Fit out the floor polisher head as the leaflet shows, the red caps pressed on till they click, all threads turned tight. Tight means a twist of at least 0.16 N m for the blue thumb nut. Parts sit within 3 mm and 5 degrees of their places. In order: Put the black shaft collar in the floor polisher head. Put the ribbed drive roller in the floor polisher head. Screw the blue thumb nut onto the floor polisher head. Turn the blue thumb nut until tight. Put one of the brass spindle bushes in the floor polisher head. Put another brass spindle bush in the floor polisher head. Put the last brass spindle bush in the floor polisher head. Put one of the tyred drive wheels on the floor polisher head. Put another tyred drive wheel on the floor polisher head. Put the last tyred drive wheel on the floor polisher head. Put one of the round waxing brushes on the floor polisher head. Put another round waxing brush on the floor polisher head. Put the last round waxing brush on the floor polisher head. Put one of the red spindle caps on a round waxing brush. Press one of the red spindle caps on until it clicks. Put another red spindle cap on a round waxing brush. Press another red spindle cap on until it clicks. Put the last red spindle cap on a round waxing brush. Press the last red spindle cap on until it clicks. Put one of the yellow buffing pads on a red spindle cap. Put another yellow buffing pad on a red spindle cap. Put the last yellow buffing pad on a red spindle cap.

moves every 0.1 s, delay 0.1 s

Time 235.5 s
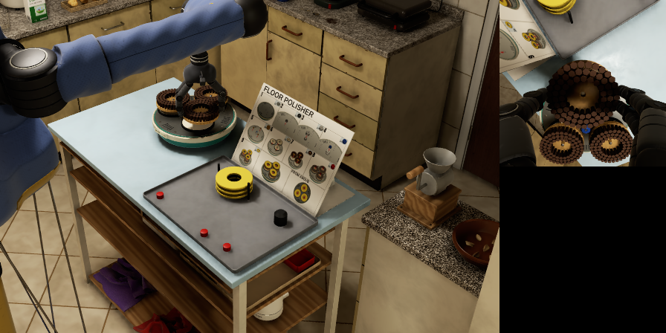C535 R458798760500600500401500485118t500429677i515569678m485569679e494672666

R491502520
R494504513
R496504506
R498503501
R498501499
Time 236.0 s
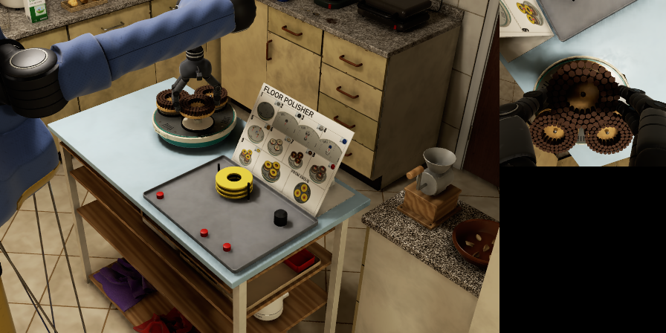C535 R454800770500600500402500480118t500429677i515569678m485569679e488674675

R498499500
hold
hold
hold
R499503500
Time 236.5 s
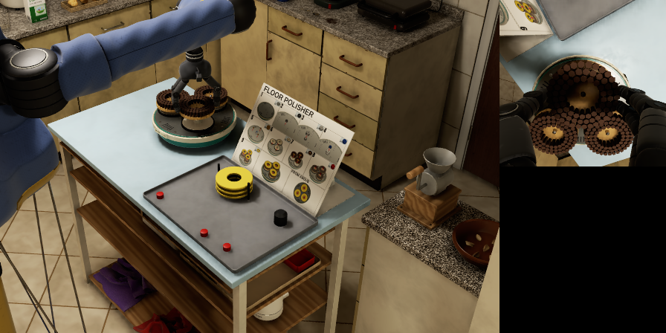C535 R454801770500600501402500480118t500429677i515569678m485569679e488674676

R500507501
R500507501
R499504500500500500500
R498503499
R498503499
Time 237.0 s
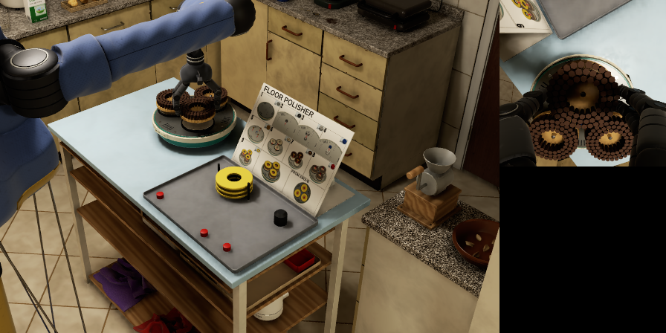C535 R454805771500600500402500480118t500429677i515569678m485569679e488676676

R499503500500500500500
R499504500
R499505499
R499505499
R498503499
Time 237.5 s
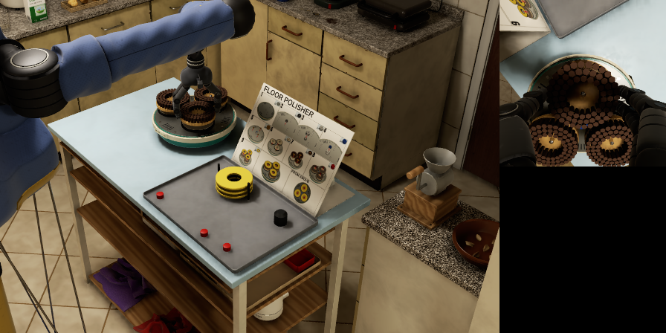C535 R454808771500600500402500480118t500429677i515569678m485569678e487679677

R498502499
R498501499
R499500500
hold
hold
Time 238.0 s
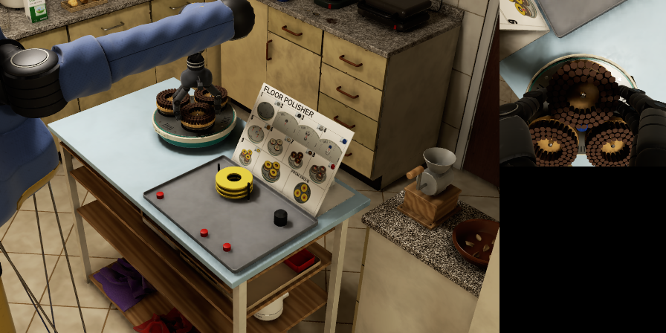C535 R454810771500600500402500480118t500429677i515569678m485569678e487680677

Rt500509501i500492501m500492501
R498498499499500500500t500503500i500497500m500497500
Rt500499500i500501500m500501500
R499497500t500498500i500502500m500502500
R499496500t500497500i500503500m500503500
R499495499t500498500
